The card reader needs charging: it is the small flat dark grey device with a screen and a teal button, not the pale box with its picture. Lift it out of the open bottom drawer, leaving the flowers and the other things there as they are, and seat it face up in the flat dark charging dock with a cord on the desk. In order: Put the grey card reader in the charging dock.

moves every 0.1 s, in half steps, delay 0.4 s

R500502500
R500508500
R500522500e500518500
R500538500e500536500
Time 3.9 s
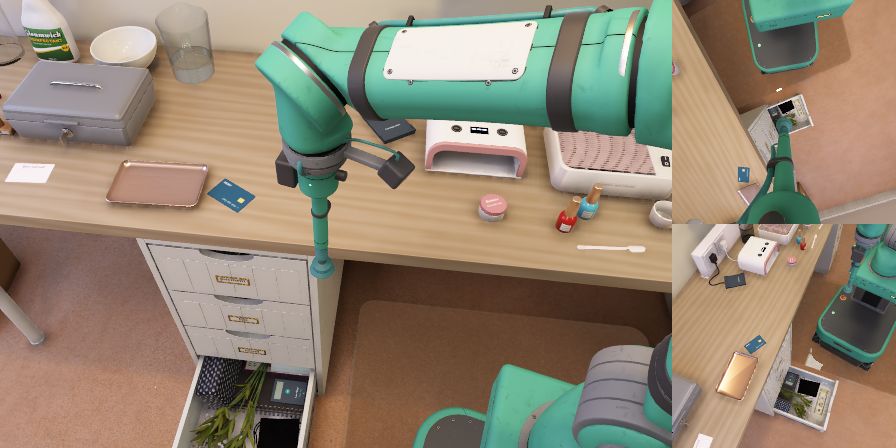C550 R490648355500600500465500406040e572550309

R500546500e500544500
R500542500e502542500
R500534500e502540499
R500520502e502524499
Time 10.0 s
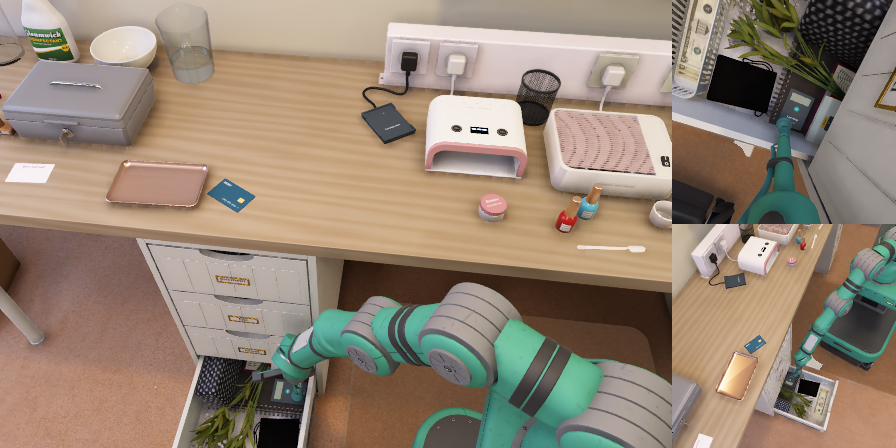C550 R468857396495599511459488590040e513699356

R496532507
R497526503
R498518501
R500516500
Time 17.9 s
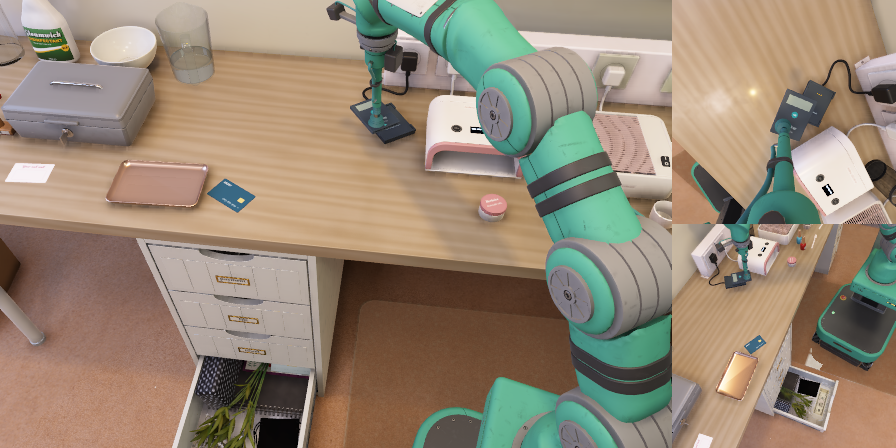C550 R515683468505599511549488587000e549594372

R519526533
R526534547500502498500
R532542555
R531542553502502499500
R522540538
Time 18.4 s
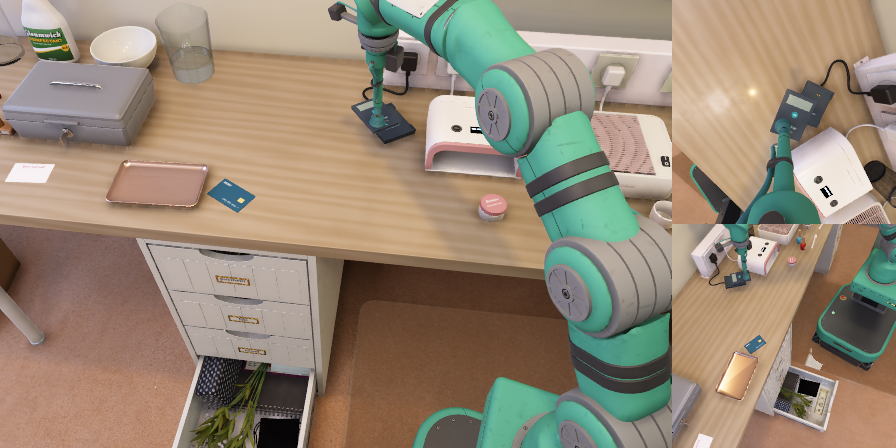C550 R517685471505599511549488587000e549598376

R513538524
R504530509
R500524502
R500516502
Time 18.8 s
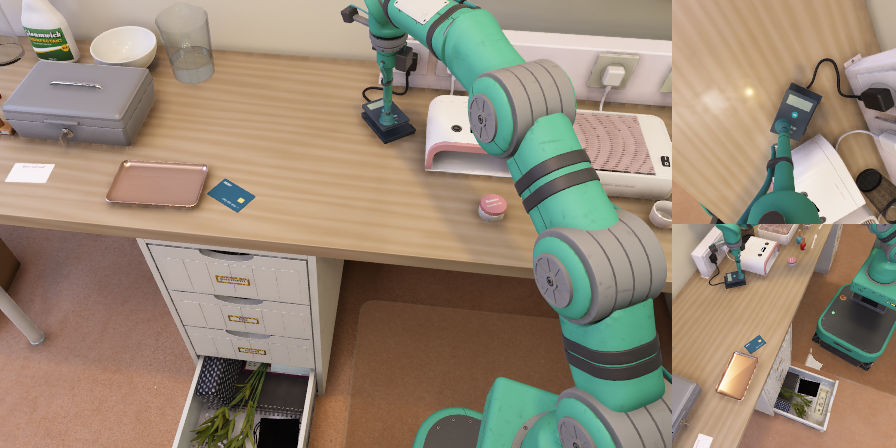C550 R523694482506599510550488586000e550608385

R500514500
R500510498
hold
hold
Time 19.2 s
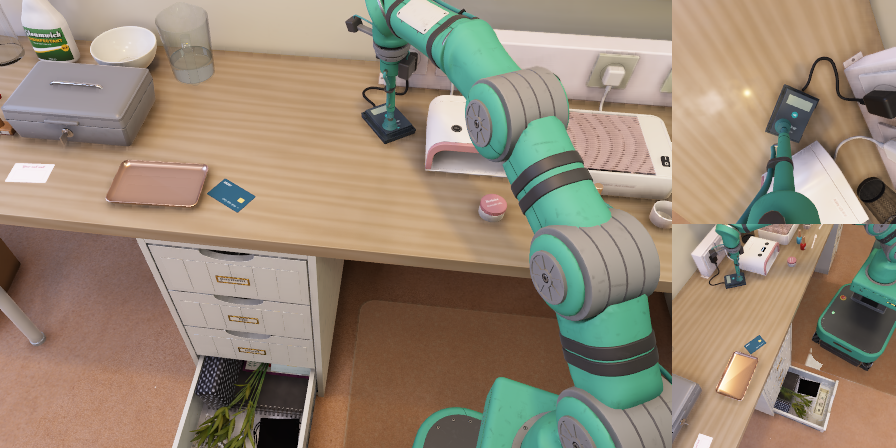C550 R524699484506599511550487586000e550610386

R500506498
R499504496
R498502491
R498504491
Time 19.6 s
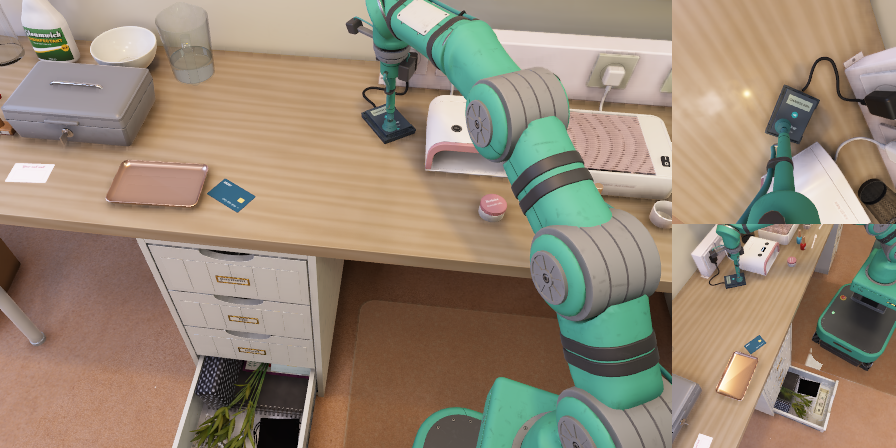C550 R524700484506599511550487586000e550610386

R498506493
R499508496498500500530
hold
R500508500500500500500
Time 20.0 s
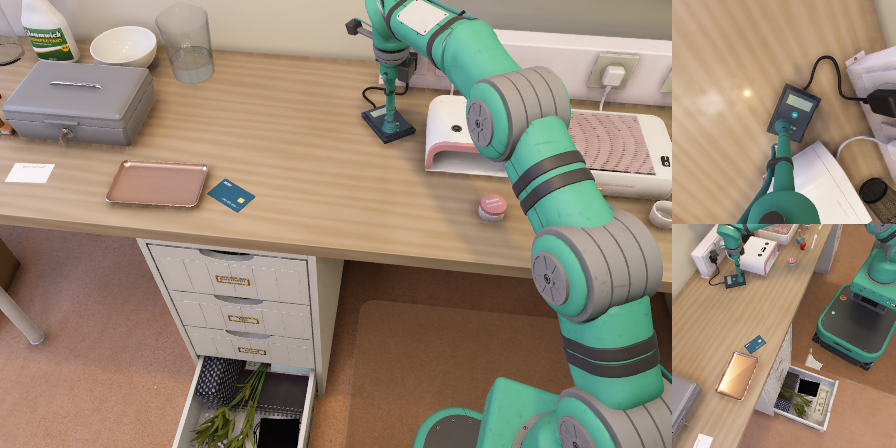C550 R524700483506599511550487586000e550609385

hold
hold
hold
R499502498
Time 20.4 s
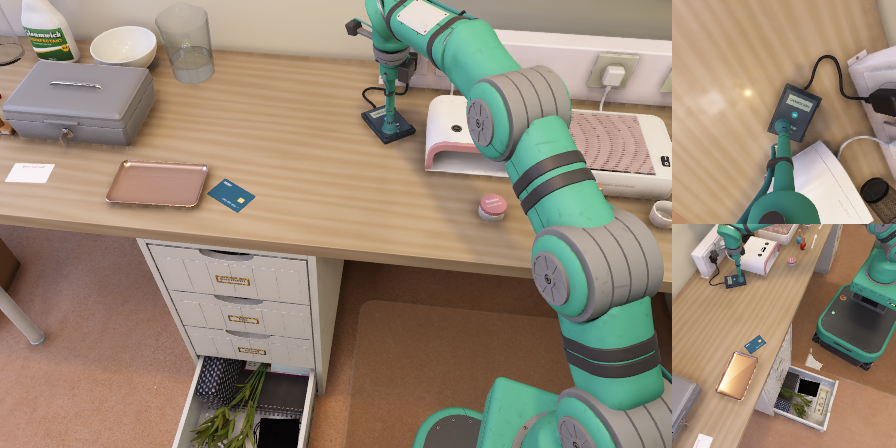C550 R524700482506599511550488586040e550608385

R499496498
R499486496
R498468491
R495450485
R494438474
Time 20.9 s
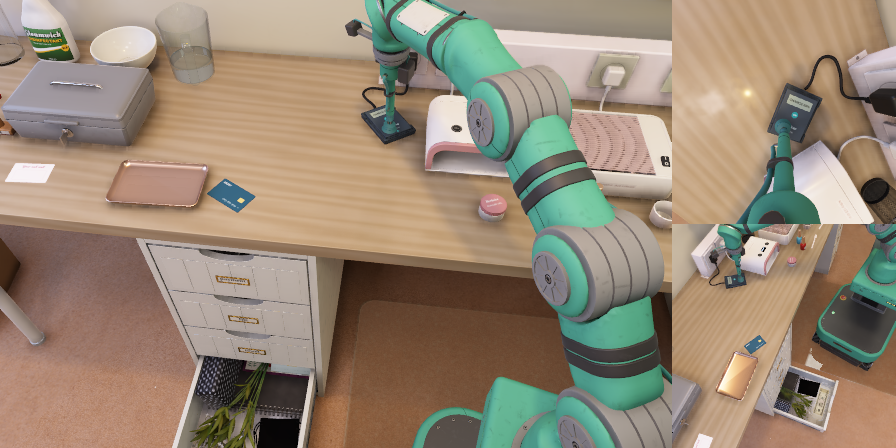C550 R524699482506599511550488586040e550608384

R494436464
R494444464
R495456470
R496472481
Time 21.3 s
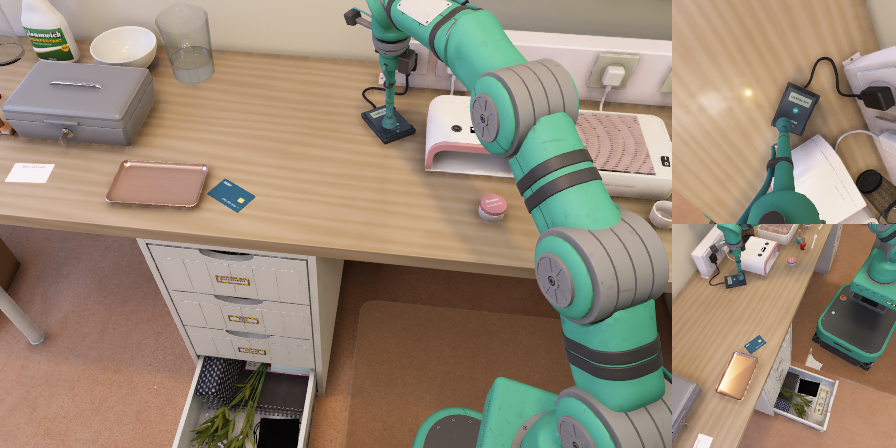C550 R523688478506599511550487586040e551602380

R497484487
R498496493
hold
hold
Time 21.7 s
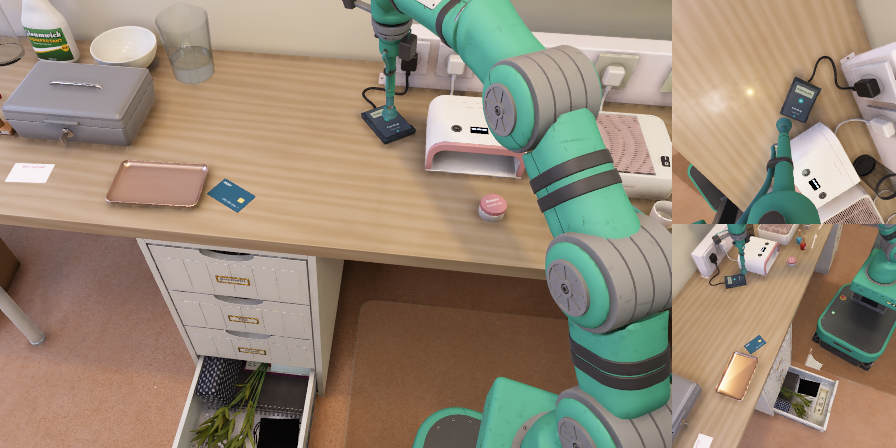C550 R522679472506599511550487586040e552595374

hold
hold
R502500499
hold
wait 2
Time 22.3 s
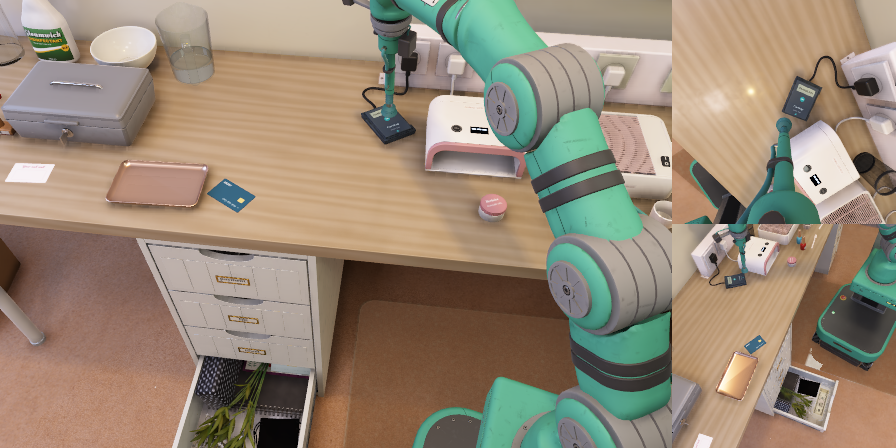C550 R522678471506599511550488586040e551594374

R500500500
hold
hold
hold
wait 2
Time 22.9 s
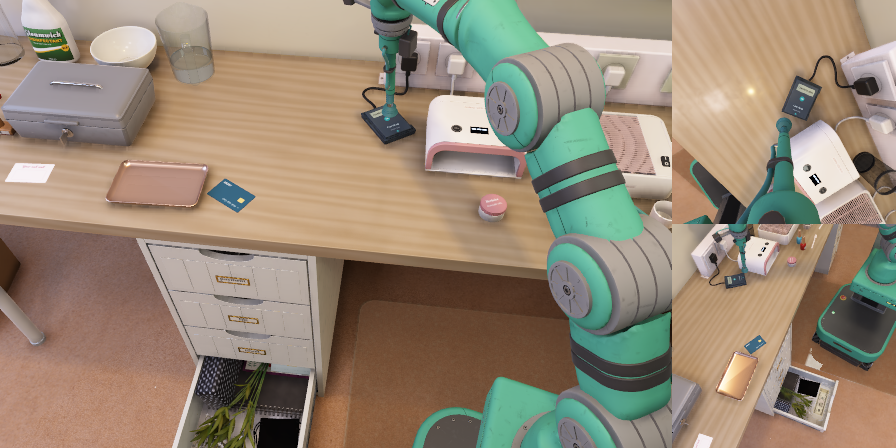C550 R522678471506599511550488586040e552594374

hold
hold
hold
hold
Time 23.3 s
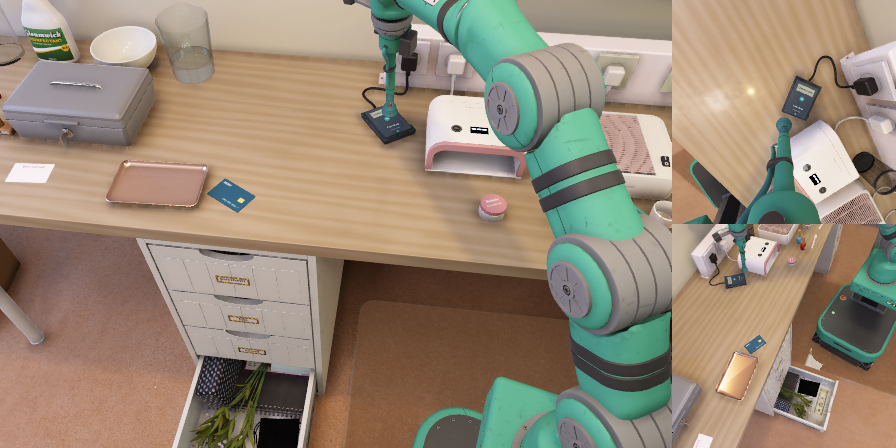C550 R522678471506599511550488586040e552594374

hold
hold
hold
hold
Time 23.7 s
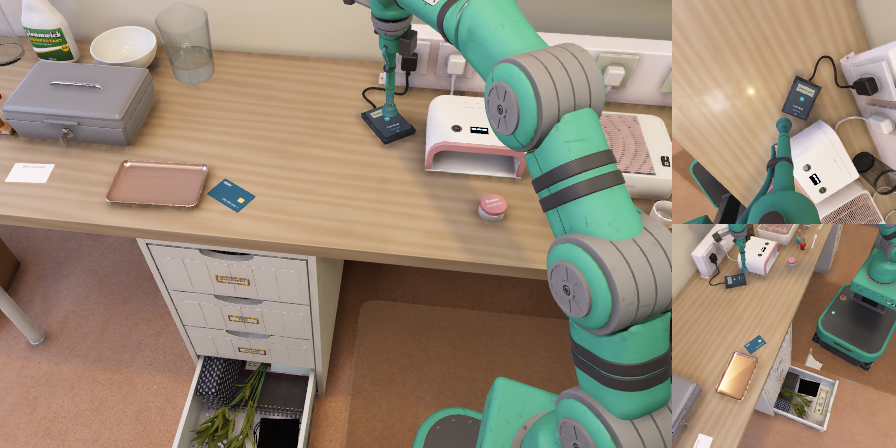C550 R522678471506599511550488586040e552594374

done
